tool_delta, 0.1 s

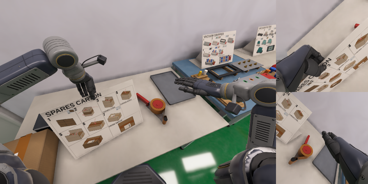R 249 367 301, -16 97 20, -60 -26 76, 30, tips 55 104 74, 27 143 97, 5 153 102, -17 145 98, -40 123 85. L -214 360 307, 11 94 -31, 32 -33 -89, 0, tips 16 -38 123, 21 -50 125, 4 -48 125, -13 -47 122, -27 -49 109. Base. Head -3 47. Camera 1381, 0 73 68, 100 0 0

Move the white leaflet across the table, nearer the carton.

R500500500500500500499t500500500i500500500m500499501r500500500l500500500 L497484501496501500500t503473487i499518491m501508496r500501499l500500500 B500500500
